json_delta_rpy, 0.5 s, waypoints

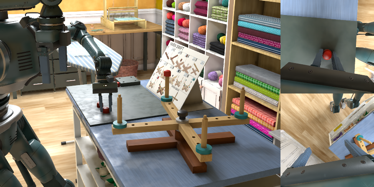R 353 -326 360, 0 0 -100, 0 100 0, 110. L 332 260 24, 11 -33 -94, -94 -34 1, 29. Base. Camera 744 -1241 634, -16 93 -33, 99 17 0

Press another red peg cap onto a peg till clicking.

{"left": {"position": {"x": 3.1, "y": -4.9, "z": 51.2}, "rotation": {"roll": 0.1, "pitch": 0.0, "yaw": 0.0}, "grip": 0.00}, "base": {"forward": 0.0, "left": 0.1, "turn_left": 0.0}}
